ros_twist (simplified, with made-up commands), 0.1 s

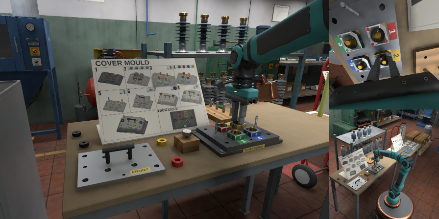R 467 -218 59, 0 0 -100, 97 -26 0, 24. Base. Camera 81 434 315, 75 -60 -30, -62 -78 1

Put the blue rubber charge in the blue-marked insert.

twist: {linear: {x: 0.008, y: -0.004, z: 0.051}, angular: {x: 0.00, y: 0.00, z: 0.00}}
gripper: {position: 0.024}
cmd_vel: {linear: {x: 0.000, y: 0.000}, angular: {z: 0.00}}
